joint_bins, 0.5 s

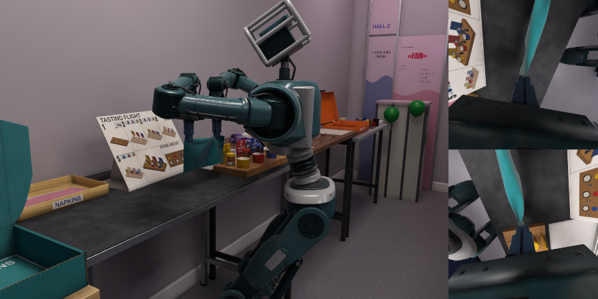R joints 112 37 -95 130 -70 85 22, 300 -100 1014, -1 0 -100, 94 -35 -1, 2. L joints 97 29 -80 114 -79 99 156, 364 67 1028, 0 0 -100, -93 36 0, 2. Torso joints 370. Base. Camera -79 1410 1263, 22 -96 -19, -97 -23 0

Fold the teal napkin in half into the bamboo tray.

128 128 128 128 128 128 128 0 128 128 128 128 128 128 128 0 128 142 161 128
